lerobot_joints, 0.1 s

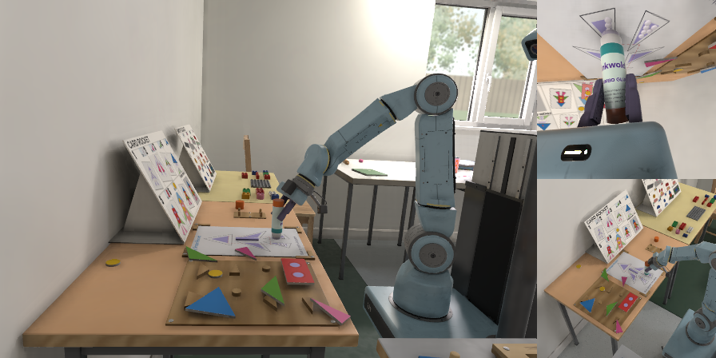R joints 18 1 3 131 43 29 -87, 468 -46 70, 56 19 -81, -36 93 -3, 29. Torso joints 253. Base. Camera 571 870 349, -7 -98 -19, -100 6 6
{"j1.pos": 17.9, "j2.pos": 1.2, "j3.pos": 2.6, "j4.pos": 131.2, "j5.pos": 43.2, "j6.pos": 29.3, "j7.pos": -87.0, "grip.pos": 40, "t1.pos": 252.7, "forward.pos": 0.0, "left.pos": 0.0, "turn_left.pos": 0.0}

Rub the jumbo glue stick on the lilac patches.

{"j1.pos": 17.7, "j2.pos": 1.6, "j3.pos": 2.7, "j4.pos": 131.1, "j5.pos": 44.1, "j6.pos": 28.3, "j7.pos": -87.4, "grip.pos": 0, "t1.pos": 252.5, "forward.pos": -0.2, "left.pos": 0.0, "turn_left.pos": 0.0}
